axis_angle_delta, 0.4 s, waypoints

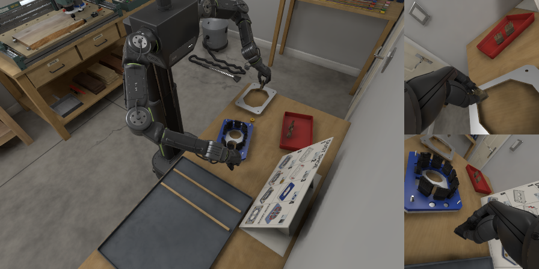R 552 -233 946, 0 -1 -100, 46 89 -1, 5, tips 12 29 105, 20 46 106, 5 48 105, -8 36 47, -18 35 43. L 421 309 969, 0 0 -100, -96 -29 0, 5, tips 13 -30 105, 21 -47 106, 5 -48 105, -9 -36 47, -18 -35 42. Base. Camera 831 -752 1873, -40 48 -78, 80 59 -5

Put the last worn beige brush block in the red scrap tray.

right position: 0.0 0.0 0.0; gripper: 0.0; thumb: 0.2 1.0 -0.3; index: -0.2 -0.7 -0.3; middle: 0.0 -0.3 -0.1; ring: 0.0 0.0 0.0; little: 0.0 0.0 0.0
left position: 16.5 -4.9 0.0; rotation: -0.04 -0.01 -1.00 12.3; gripper: 0.0; thumb: 0.3 -1.4 -0.5; index: -0.2 0.8 -0.3; middle: 0.0 0.5 -0.2; ring: 0.0 0.0 0.0; little: 0.0 0.0 0.0
base: 0.0 0.0 0.0
